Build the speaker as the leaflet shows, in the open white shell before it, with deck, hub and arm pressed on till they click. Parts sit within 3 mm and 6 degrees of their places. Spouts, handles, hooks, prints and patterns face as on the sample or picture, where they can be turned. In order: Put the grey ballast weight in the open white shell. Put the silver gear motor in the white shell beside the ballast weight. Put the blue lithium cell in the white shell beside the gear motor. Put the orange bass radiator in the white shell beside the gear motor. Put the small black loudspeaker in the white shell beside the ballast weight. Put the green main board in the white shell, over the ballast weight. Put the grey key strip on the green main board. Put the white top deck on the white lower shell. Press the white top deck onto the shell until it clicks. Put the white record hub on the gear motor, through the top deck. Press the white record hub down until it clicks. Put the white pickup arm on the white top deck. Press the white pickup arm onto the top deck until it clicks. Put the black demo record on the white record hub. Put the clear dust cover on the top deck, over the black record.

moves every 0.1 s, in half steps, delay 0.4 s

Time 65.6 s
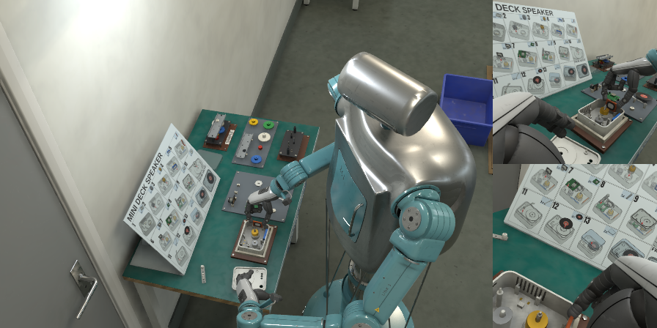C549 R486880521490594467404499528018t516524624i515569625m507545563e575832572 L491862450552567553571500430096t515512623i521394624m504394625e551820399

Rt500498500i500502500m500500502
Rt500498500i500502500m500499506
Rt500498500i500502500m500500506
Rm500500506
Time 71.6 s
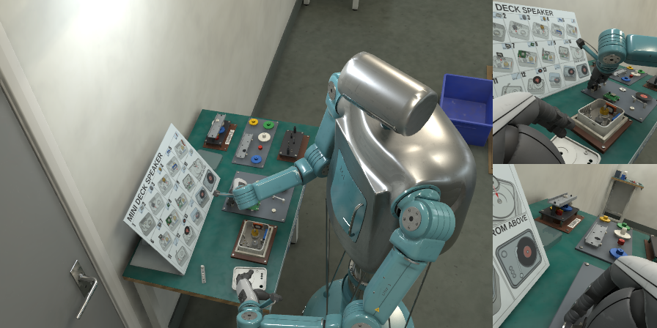C549 R462887551459590512527500596007t515530625i515561626m507544575e541837549 L491862450552567553571500430096t515512623i521394624m504394625e551820399

Rm500500497
Rm500500497
hold
R500498500i503482493m500500497
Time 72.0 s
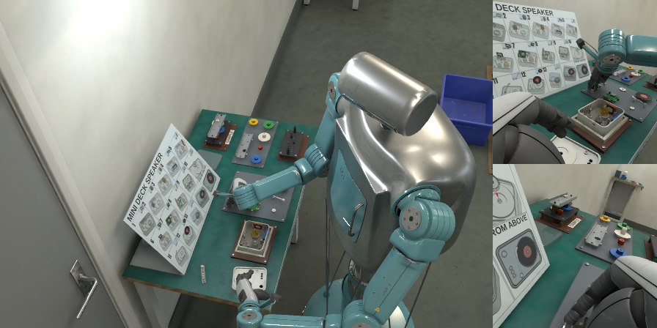C549 R462887551459590512527500596005t515532624i516560625m507544571e541837549 L491862450552567553571500430096t515512623i521394624m504394625e551820399

R500482500
R500464500500498500500
R501446496500490500500m500500497
R503442492500482500500
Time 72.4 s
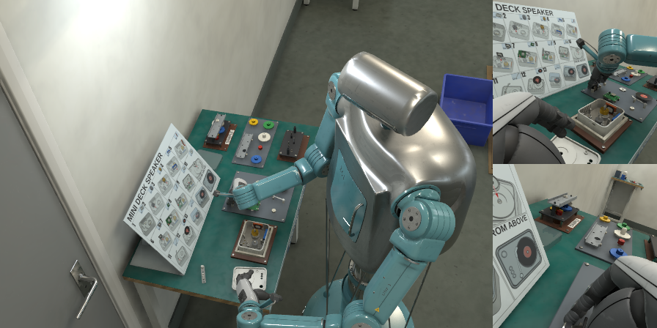C549 R462887551459590512527500596005t515532624i516560626m507544568e541837549 L491862450552567553571500430096t515512623i521394624m504394625e551820399

R506460489500474500500
R507484486500466500500i503483493m500501498e523502538
R508498484500462500500
R505498485500460500500
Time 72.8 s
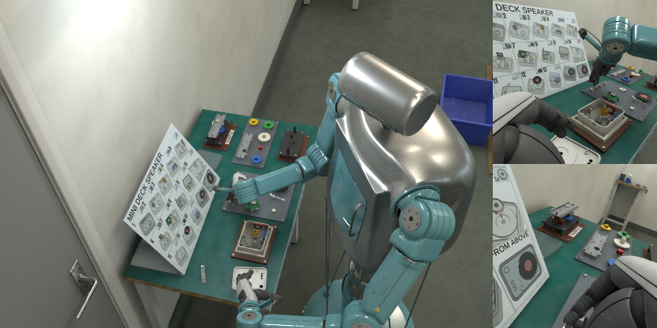C549 R462879550458590509522500598005t515532624i516559626m507544565e542837550 L491862450552567553571500430096t515512623i521394624m504394625e551820399

R506498483500460500500
R506498483499462502500
R506498483499462502500
R505498485500462500500e514490550
